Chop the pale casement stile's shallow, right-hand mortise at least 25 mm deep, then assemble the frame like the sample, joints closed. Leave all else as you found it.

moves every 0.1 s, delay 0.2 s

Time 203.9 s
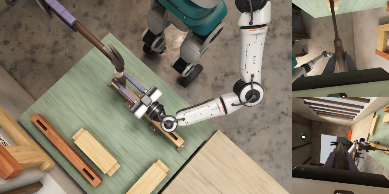C577 R447676342572500431500600500034e421681460 L474727317427496568432500427034e591711297

hold
hold
L501501500
L502502499
L502504499
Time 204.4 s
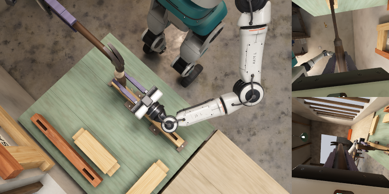C577 R447676342572500431500600500034e421681460 L474726317427495568432500427034e591712298

L501504499
L500504500
L500504501
L500505501
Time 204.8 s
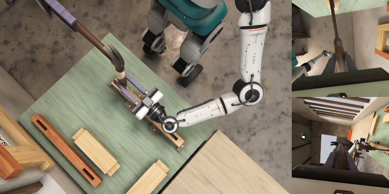C577 R447676342572500431500600500034e421681459 L475728317427495568432500427034e591712298

hold
hold
R506462496484498484500
R509434494473497473500 L500506501
R504463497
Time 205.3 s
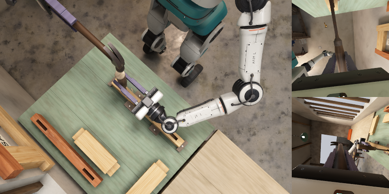C577 R447675342572500431500600500034e421681460 L475728317427495568431500427034e591712298

R497524502503501501500 L500505500
R491596507521503520500
R487635512528503529500e500487518
R492578509515501514500e500493508
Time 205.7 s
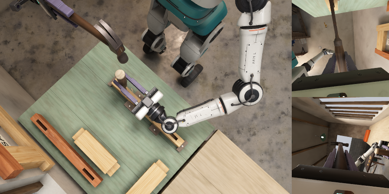C577 R449671341572481433513598487034e422687459 L475728317427495568431500427034e591712298

R500500501500500498500e500499501
R504466495497499495500e499496499 L501506499
R506446493493498492500e498496494
R508413492485498486500e498500488 L501506500
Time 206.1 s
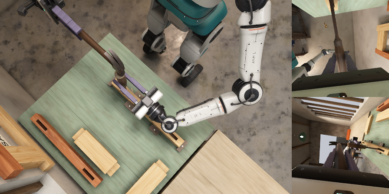C577 R446694344572497430502600498034e422687461 L474728317427495568431500427034e591712298

R508406493481498482500e499506483
R503450497489498489500e500505490
R497518501503500502500e501501504
R490597506519503520500
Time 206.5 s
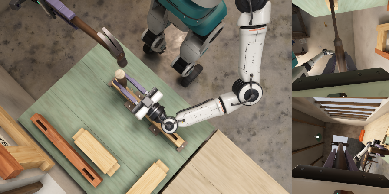C577 R449662340571473435519596481034e422687456 L475728317427494568431500427034e591713298

R486636512527504528500
R492578509515502514500
R500500501501500499500
R501453495500499498500
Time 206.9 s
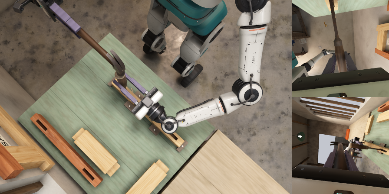C577 R446693343572505431496600502036e422686460 L474728317427494568431500427035e591713298

R500431495500499499500
R500442498
R500479500 L501505500
hold
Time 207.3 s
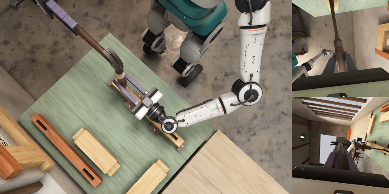C577 R446676342572500431500600500034e421682460 L475728317427494568431500427034e590713298

L500506500
R502490499494500494500e500501500 L501506500
R511463497482500483500e502513499
R517442497473500475500e504528494
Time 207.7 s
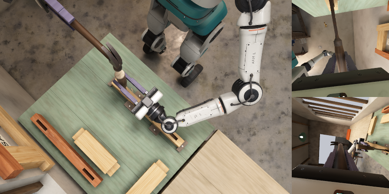C577 R446674342572502431499600501034e421680460 L474728317427494568431500427034e591713298

R510470500e504523495
R498524501502500502500e502506503
R488596503520500521500
R482635507527500529500
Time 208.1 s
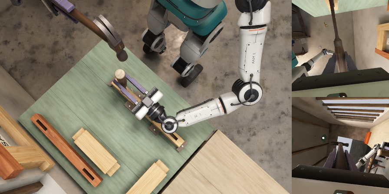C577 R451660342569469435521595477034e422688458 L475728317427494568431500427034e591713298

R489578506514500514500
R501502501500500498500
R507466497497500495500
R509446496493499492500
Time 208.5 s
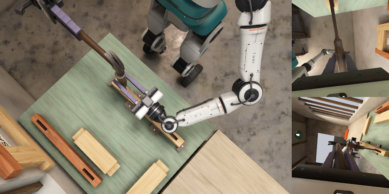C577 R445696344572502431496600499040e423688460 L475728317427494568431499427034e591713298

R511413495484500484500e498494496
R511407496480500479500e499501492
R505451499489500489500e500504495
R497518501503499503500e500500501
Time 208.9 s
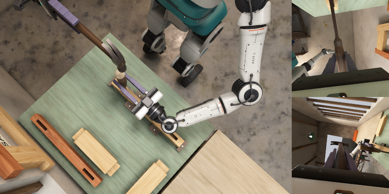C577 R449673342571482432511598486034e422687460 L474728317427494568431500427034e591713298

R486597503519500520500e500495507 L500507500
R481636507527500528500e500496504
R489579506515500514500e501501502
R501499500501500498500e501501502
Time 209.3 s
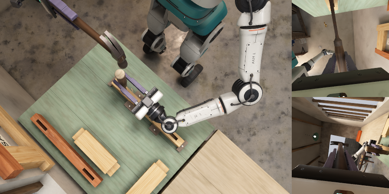C577 R448679342572491431504600491034e422685460 L474728317427494568431500427034e591713298

R503453496501501497500e497485502 L501506499
R500431495503500500500e495476499
R499442498
R500477500499500499500
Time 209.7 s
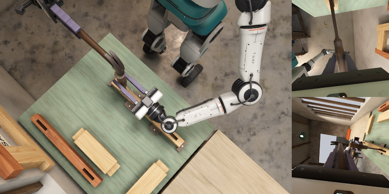C577 R446688343572500431500600500034e422685460 L474728317427494568431500427034e591713298

hold
hold
R511463498482500483500
R518440497470500472500
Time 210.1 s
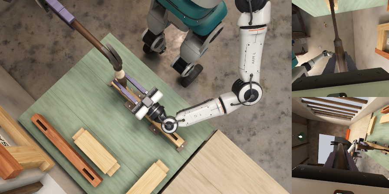C577 R446674343572504431497600503034e421679460 L474728317427494568431500427034e591713298

R509469500
R497526501502500501500
R488595503520500521500
R484635507527500528500e499491505
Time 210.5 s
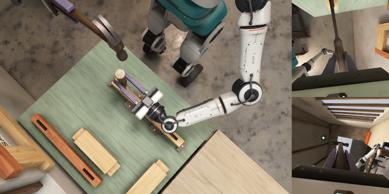C577 R450663342569471434519596478034e422688459 L475728317427493568432500427034e591713298

R490577505e500496503
R501503501503500500500
R506466497498500497500
R508447496494500493500
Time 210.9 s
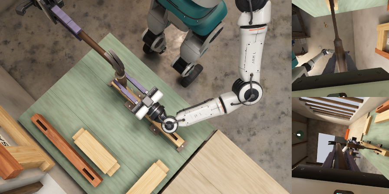C577 R445696344573501431497600499040e422688460 L475728317427494568432499427034e591713299

R510414495485500485500
R510406497480500480500
R504451499488500489500
R497518501503500503500 L500505499
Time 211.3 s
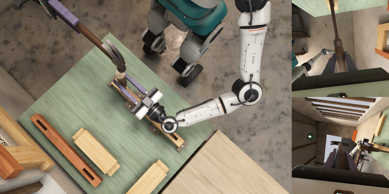C577 R449673342571484432510599487034e422687460 L475728317427494568431500427034e591713298

R488597502520500520500e500493508
R483636506527500528500e499493503 L500506500
R490578506514500514500e500500501
R500503501501500499500
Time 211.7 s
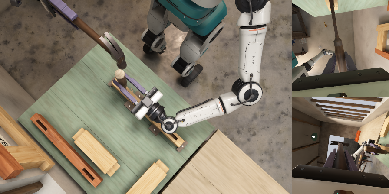C577 R447689343572503431496600500034e422685460 L474728317427494568431500427034e590713298

R502453496502500498500
R500431495503500498500
R500441498 L502505499
R500478500
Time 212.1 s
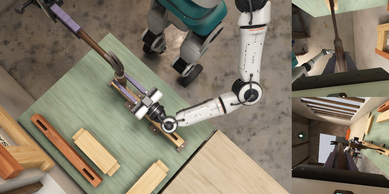C577 R446684343573502431499600501034e421682460 L474728317427494569431500427034e590713298

hold
hold
R512463498481500482500 L501506500
R519439498470500472500
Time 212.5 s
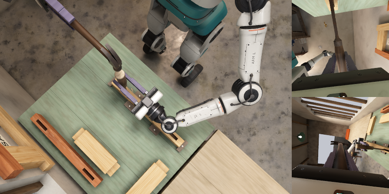C577 R446675343572505431497600503034e421680460 L474728317427494568431500427034e591713298

R510468501
R498525502502500502500
R488595503520501521500e499488510
R483635506527501528500
